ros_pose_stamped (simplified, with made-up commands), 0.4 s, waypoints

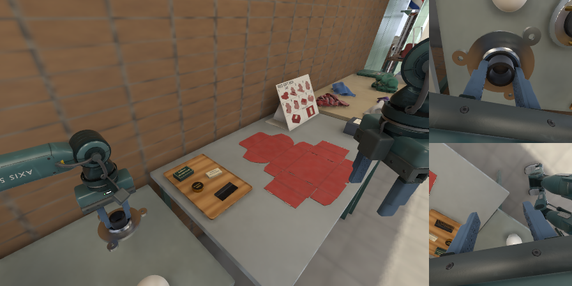R 330 -310 431, -1 0 -100, -100 9 1, 64. L 482 184 255, 0 0 -100, -48 88 0, 37. Base. Head -8 32. Camera 118 -12 684, 84 -12 -53, -14 -99 0
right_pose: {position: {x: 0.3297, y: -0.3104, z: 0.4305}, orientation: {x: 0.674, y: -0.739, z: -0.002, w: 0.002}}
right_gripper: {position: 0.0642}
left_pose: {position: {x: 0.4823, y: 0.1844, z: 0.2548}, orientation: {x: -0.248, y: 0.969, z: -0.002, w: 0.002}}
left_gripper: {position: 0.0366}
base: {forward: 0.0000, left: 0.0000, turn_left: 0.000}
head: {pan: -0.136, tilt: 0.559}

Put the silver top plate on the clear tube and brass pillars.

right_pose: {position: {x: 0.3296, y: -0.3105, z: 0.4305}, orientation: {x: 0.674, y: -0.739, z: -0.001, w: 0.002}}
left_pose: {position: {x: 0.4063, y: 0.2119, z: 0.3340}, orientation: {x: -0.111, y: 0.994, z: -0.001, w: -0.001}}
left_gripper: {position: 0.0301}
base: {forward: 0.0000, left: 0.0001, turn_left: 0.000}
